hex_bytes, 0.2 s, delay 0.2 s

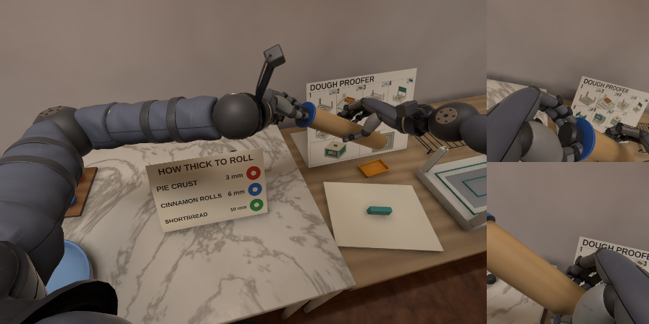R 264 420 466, -51 84 16, -11 -25 96, 41, tips 16 17 124, 21 74 125, 5 74 125, -12 75 122, -27 72 109. L 126 339 432, 85 49 20, 32 -18 -93, 24, tips 16 -28 124, 24 -67 125, 6 -68 125, -10 -41 63, -21 -40 57. Base. Camera 659, 0 77 64, 100 0 0

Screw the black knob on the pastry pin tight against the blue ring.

800800800800800800B928008008008008008008008008008008008008008008008037FE7FB800806D60E837F38398108067D780380C7E18128018027DE7FB7FF7EB800800800
